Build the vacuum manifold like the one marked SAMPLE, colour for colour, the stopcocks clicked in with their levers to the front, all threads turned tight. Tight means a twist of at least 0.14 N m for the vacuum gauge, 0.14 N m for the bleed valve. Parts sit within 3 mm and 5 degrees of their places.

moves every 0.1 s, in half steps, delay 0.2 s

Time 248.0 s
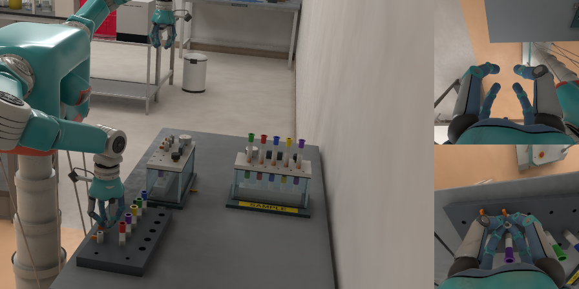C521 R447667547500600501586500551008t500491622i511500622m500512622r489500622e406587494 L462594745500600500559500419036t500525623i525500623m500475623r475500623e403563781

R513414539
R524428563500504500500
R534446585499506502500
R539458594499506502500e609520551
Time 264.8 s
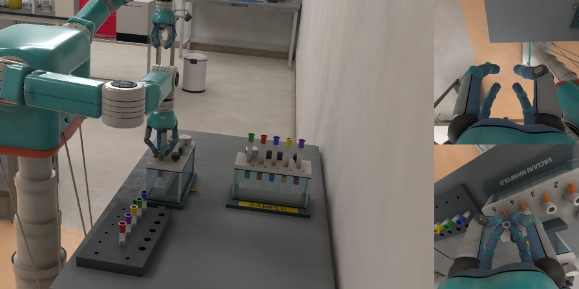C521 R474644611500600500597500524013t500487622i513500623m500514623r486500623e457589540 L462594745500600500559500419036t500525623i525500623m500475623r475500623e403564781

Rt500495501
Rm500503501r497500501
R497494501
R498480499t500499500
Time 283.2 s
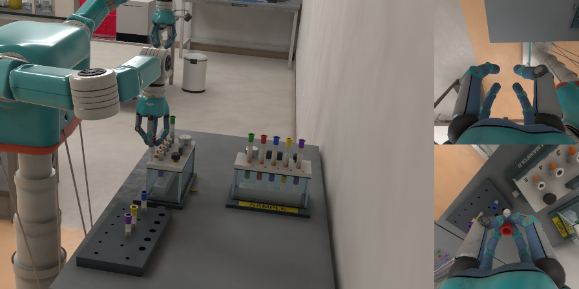C521 R469628592500600500600500500009t500490623i510500622m500512623r488500623e447579523 L462594745500600500559500419036t500525623i525500623m500475623r475500623e403562781

R518472602501456498500
R518474600501454498500i482501489m500475483r524501484
R518476600501454498500i482501489r524501484
R515492594500460500500i482501489r524501484
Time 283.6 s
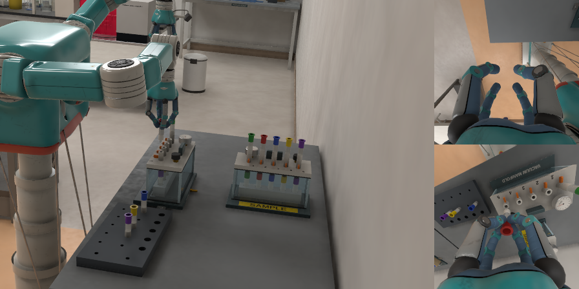C521 R473623614500600500594500533009t500490623i510500622m500512623r488500623e458578544 L462594745500600500559500419036t500525623i525500623m500475623r475500623e403563781

R512518580500472500500i482501490r524501485
R508534554500484500500i483502490r524501485
R505534524i482502489r524501484
R499522506i482502489r524502484
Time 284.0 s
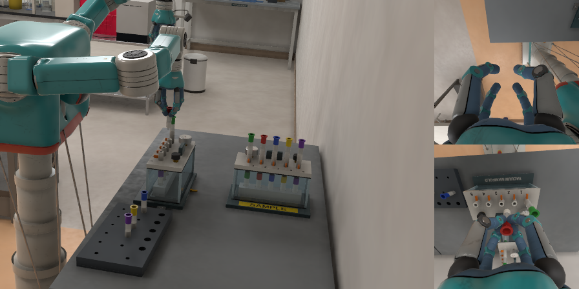C521 R477622634500600500581500558009t500490623i510500622m500512623r488500623e462577563 L462594745500600500559500419036t500525623i525500623m500475623r475500623e403563781

R498510499i483502489r524502484
Ri483502489r524502484
Ri483502489r524502484
Rt500517490i483502490m500474483r524502485
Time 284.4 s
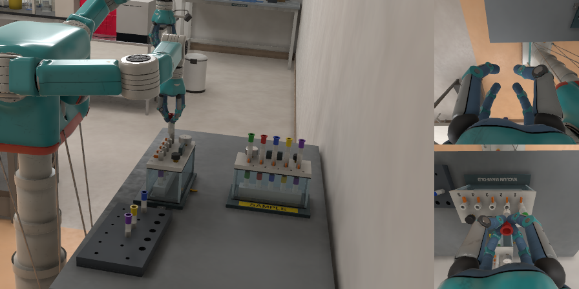C521 R478628637500600500580500560009t500490623i510500622m500512623r488500623e462580567 L462594745500600500559500419036t500525623i525500623m500475623r475500623e403563781

Ri483502490r524502484
Ri483502490r524502484
Ri483502490r524502484
Rt500517489i483502490r524502484
R497500501i483502490r524502484
R495504502499500497500i483502490r524502484
R495506502i483502490r524502484
R497508501499500497500i483502490r524502484
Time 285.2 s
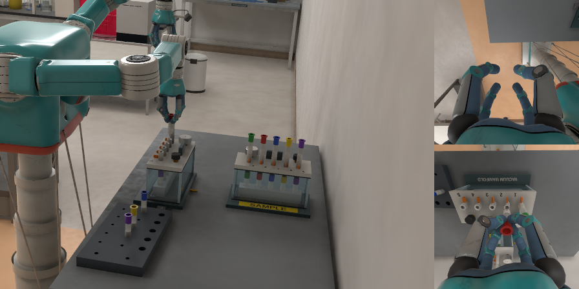C521 R478628637500600500580500560009t500490623i510500622m500512623r488500623e462580566 L462594745500600500559500419036t500525623i525500623m500475623r475500623e403563781

R497510501i483502490r524502484
R498510499i484502490r524502484
R498508499i484502490r524502484
R498508499i484503490r524502484
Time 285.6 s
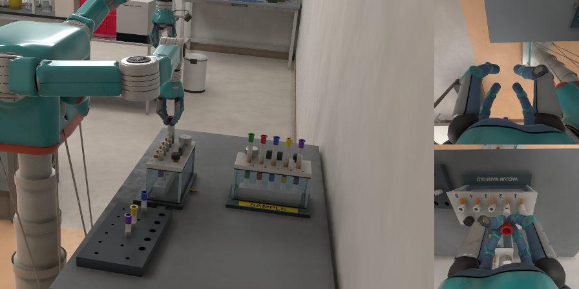C521 R477630637502600499580499560009t500490623i510500622m500512623r488500623e462581567 L462594745500600500559500419036t500525623i525500623m500475623r475500623e403563781

R498512499t500519488i481503489m501471480r527502482
R498514499t500521486i478503486m501469477r529502479
R498516499t500522484i476502484m501467474r532502476
R498516499i476503484r531502476
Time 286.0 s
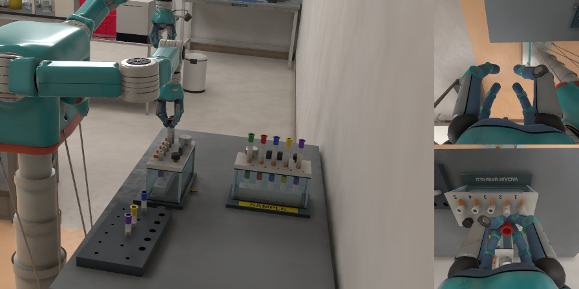C521 R477632637502600499580499560008t500491623i510500622m500512623r488500623e462582566 L462594745500600500559500419036t500525623i525500623m500475623r475500623e403562781

R498518499i476503484r531502476
R498524499i477503484r531502476
R498528499t500521486i473500479m500469477r531500478
R498532499
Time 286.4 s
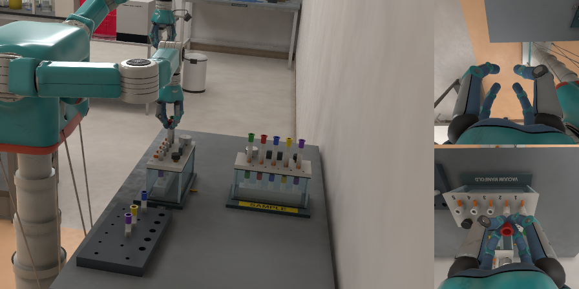C521 R477633637503600499580498560008t500491622i510500622m500512623r488500623e462583566 L462594745500600500559500419036t500525623i525500623m500475623r475500623e403562781

R500498500499500502500
hold
hold
hold
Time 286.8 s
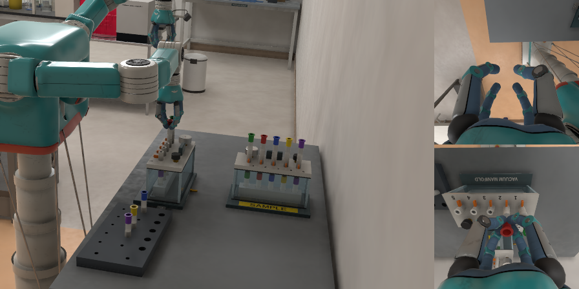C521 R477633637503600499580498560008t500491623i509500622m500512623r488500623e462583566 L462594745500600500559500419036t500525623i525500623m500475623r475500623e403563781

hold
hold
R498498499
R498494499
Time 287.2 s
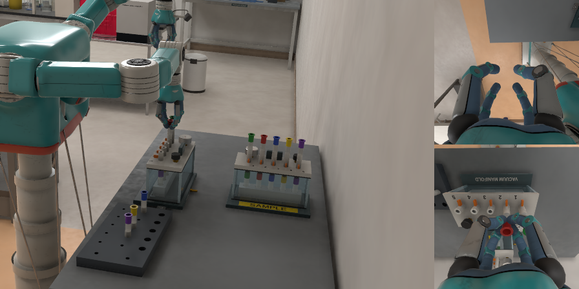C521 R477633638502600499580499560008t500491623i509500622m500512623r488500623e462583566 L462594745500600500559500419036t500525623i525500623m500475623r475500623e403563781

hold
Rt500516490i480500486m500475484r524500484
Ri481500487m500476485
Rt500517490i479500486m500475484r525500484
Rt500514492i483500489m500479488r521500488
Rt500505498i494500497m500492497r508500497
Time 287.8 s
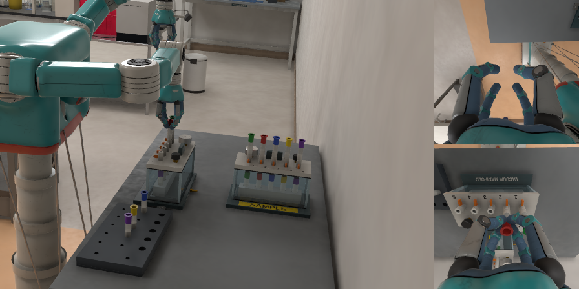C521 R477632637502600499580499560009t500490623i510500622m500513623r488500624e462582566 L462594745500600500559500419036t500525623i525500623m500475623r475500623e403563781

Rt500499500i501500500m500501500r499500500
Rt500498500i502500500m500502500r498500500
Rt500497499i503500499m500503499r497500499
Rt500496499i504500499m500503499r496500499
Rt500491499i509500500m500508499r492500499
Rt500492500i508500501m500506500r494500500
hold
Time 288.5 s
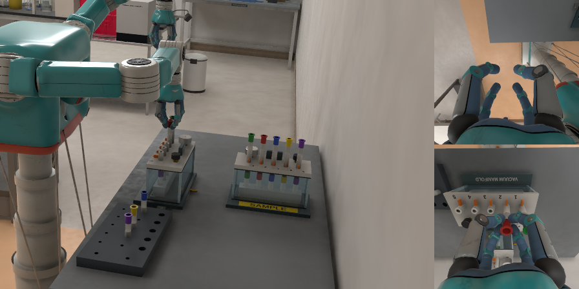C521 R477632637502600499580499560016t500487623i513500622m500516623r484500623e462582566 L462594745500600500559500419036t500525623i525500623m500475623r475500623e403563781

Ri503500501
R498494499
R498478499
R498458499
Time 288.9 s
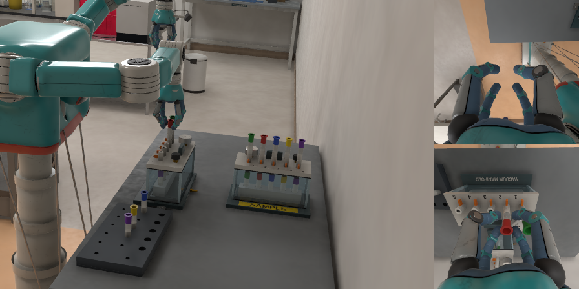C521 R477632637502600499580499560029t500479623i521500623m500521623r479500623e462582566 L462594745500600500559500419036t500525623i525500623m500475623r475500623e403563781

R497440492
R494434480
R489458447499500502500
R484492418
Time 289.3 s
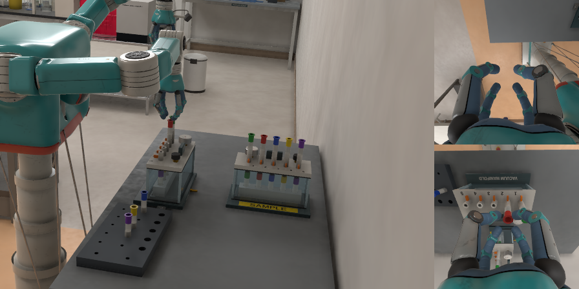C521 R477623636502600499580499560029t500479623i521500623m500522623r479500623e462578566 L462594745500600500559500419036t500525623i525500623m500475623r475500623e403563781

R481526406
R479544410
R480554412499502502500
R482556413
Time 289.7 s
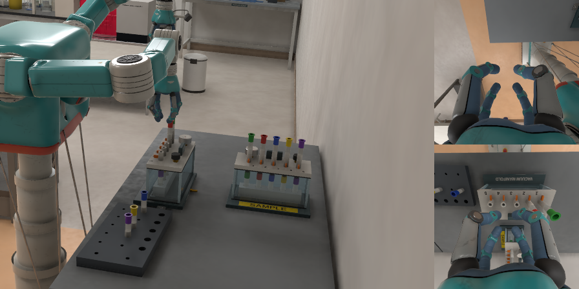C521 R474624619502600499580499560029t500479623i521500623m500522623r479500623e460577551 L462594745500600500559500419036t500525623i525500623m500475623r475500623e403563781

R482556413501502503500
R482554413
R482554413
R482556413
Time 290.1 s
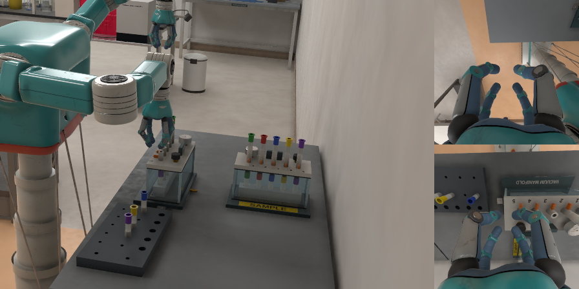C521 R470636601500600500581500559029t500479623i521500623m500522623r479500623e453585533 L462594745500600500559500419036t500525623i525500623m500475623r475500623e403563781

R483554420499502502500
R486550430
R488538453
R492526474
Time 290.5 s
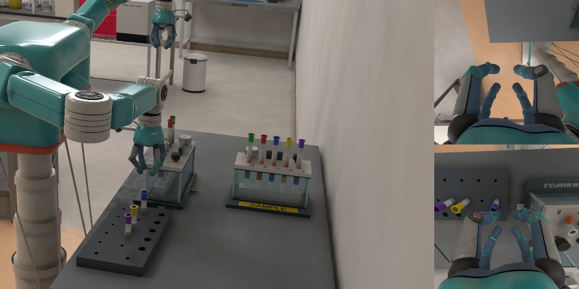C521 R467648583500600500581500558029t500479623i521500623m500522623r479500623e442590517 L462594745500600500559500419036t500525623i525500623m500475623r475500623e403563781

R498514490
hold
hold
hold
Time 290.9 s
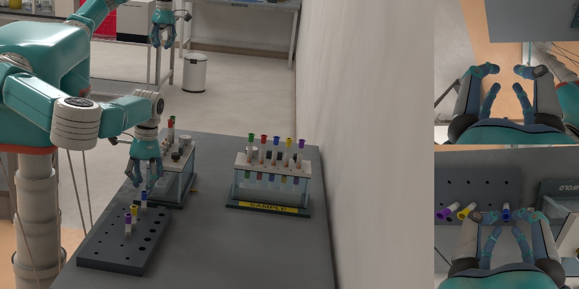C521 R466653578500600500581501558029t500479623i521500623m500522623r479500623e437593512 L462594745500600500559500419036t500525623i525500623m500475623r475500623e403563781

hold
R499520497
R500544496501500498500
R499548497
R498536499
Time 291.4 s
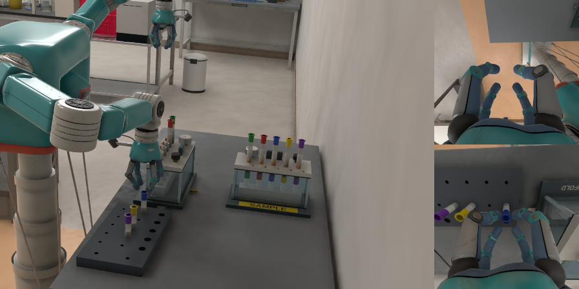C521 R466657578500600500581501558029t500479623i521500623m500522623r479500623e437594512 L462594745500600500559500419036t500525623i525500623m500475623r475500623e403562781

R498518499
R498504499
hold
hold
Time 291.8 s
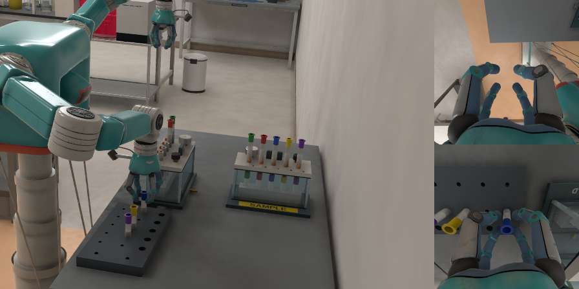C521 R467663577500600500581500558029t500479623i521500623m500522623r479500623e437598512 L462594745500600500559500419036t500525623i525500623m500475623r475500623e403563781

Rt500504500i495500500m500495500r505500500
hold
Rt500504500i495500500m500495500r505500500
Rt500504500i495500500m500495500r506500500
Rt500504500i495500500m500495500r506500500
Rt500504500i495500500m500495500r506500500
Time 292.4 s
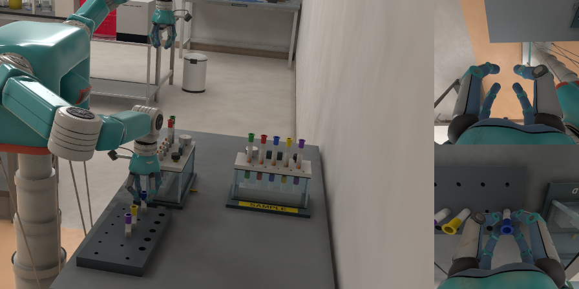C521 R466663577500600500581500558021t500483623i517500623m500517623r483500623e437598512 L462594745500600500559500419036t500525623i525500623m500475623r475500623e403563781

Rt500504501i495500500m500494500r506500500
Rt500504500i499500499m500494499r501500499
Rt500501499i497500498m500497498r504500498
Rt500508495i485500492m500486492r516500491
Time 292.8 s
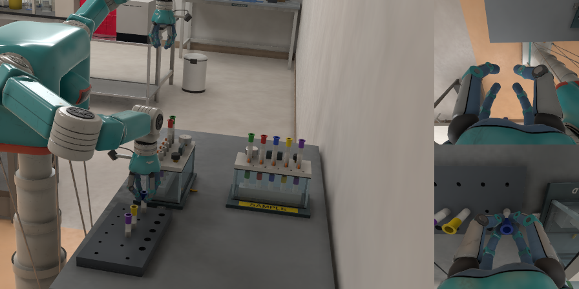C521 R467663577500600500581500558013t500487624i513500624m500513624r488500625e437598512 L462594745500600500559500419036t500525623i525500623m500475623r475500623e403563781

Rt500516490i474500484m500475483r526500483
Rt500521486i469500477m500469477r532500476
R499486502m500470477
R499464506m500471478r530500477
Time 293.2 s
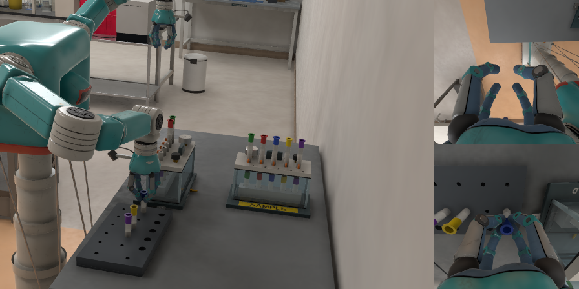C521 R467663577500600500581500558009t500488622i512500623m500511623r489500623e437598512 L462594745500600500559500419036t500525623i525500623m500475623r475500623e403563781

R502440516
R506420531
R509410548
R512408560502498501500
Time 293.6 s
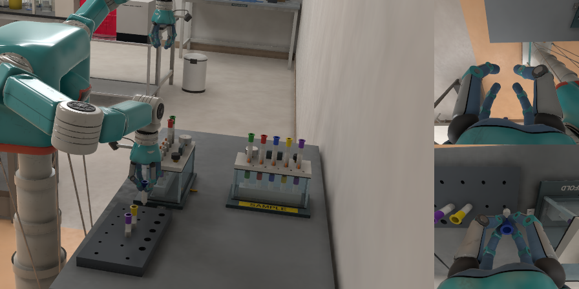C521 R467655580500600500581500558009t500489622i512500623m500511623r490500623e438595512 L462594745500600500559500419036t500525623i525500623m500475623r475500623e403563781

R513410567
R513412569e547454561
R514418576500498500500
R516432586
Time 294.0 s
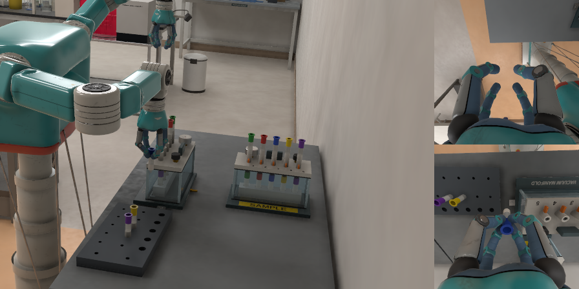C521 R469636593500600501581500559009t500489622i512500623m500511623r490500623e446587521 L462594745500600500559500419036t500525623i525500623m500475623r475500623e403563781

R518448596
R520458601
R517480598500498500500
R515508588
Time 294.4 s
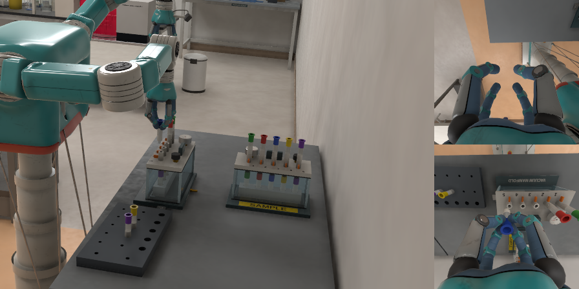C521 R473622612500600500580500560009t500489622i512500623m500511623r490500623e456579538 L462594745500600500559500419036t500525623i525500623m500475623r475500623e403562781

R511528564
R506534531
R500526509
hold
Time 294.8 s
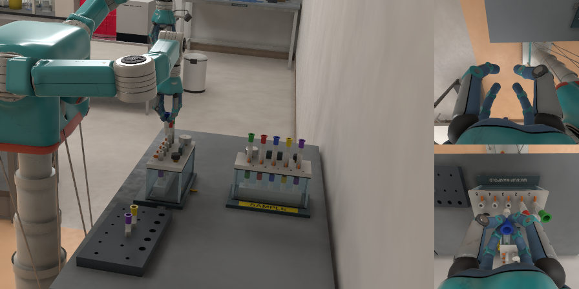C521 R476625628499600500580501560009t500489622i512500623m500511623r490500623e461579556 L462594745500600500559500419036t500525623i525500623m500475623r475500623e403562781

R498500499
hold
hold
hold
hold
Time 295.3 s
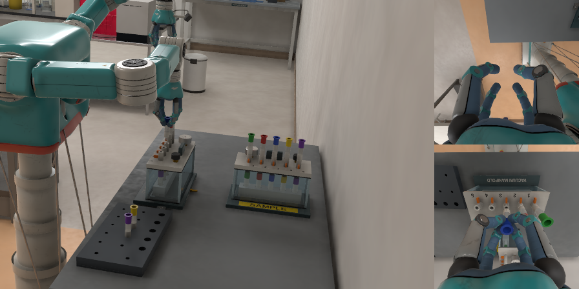C521 R476628628499600500580500560009t500489622i512500623m500511623r490500623e461581557 L462594745500600500559500419036t500525623i525500623m500475623r475500623e403562781

hold
R500502500
R501506498
R499508497
R498508499
R498510499
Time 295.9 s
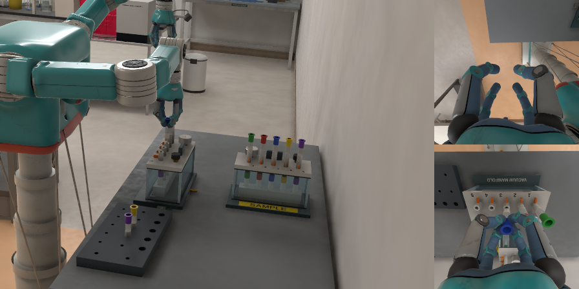C521 R476629628499600500580500560009t500489622i512500623m500511623r490500623e461582557 L462594745500600500559500419036t500525623i525500623m500475623r475500623e403562781

R497510501
R497510501
R498508499
R498514499
